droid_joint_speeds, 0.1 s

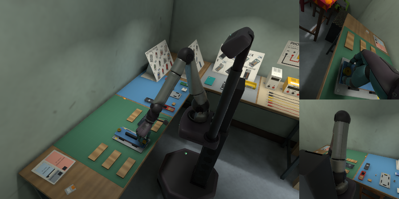R joints -5 26 39 128 81 5 -115, 319 310 47, 0 0 -100, 31 95 0, 20, tips 15 22 125, 15 71 126, 7 44 74, -10 40 66, -21 39 59. Torso joints 611. Base. Camera 15 1042 1012, 29 -73 -62, -91 -40 5

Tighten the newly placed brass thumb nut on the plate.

[-0.27, -0.09, -0.36, -0.06, -0.52, 0.30, 0.36, 0.79, 0.000, 0.000, 0.000, 0.000, 0.000, 0.000, 0.000, 0.000, 0.000, 0.000, 0.000, 0.000, 0.000, 0.000, 0.000, 0.000, 0.000, 0.000, 0.00]
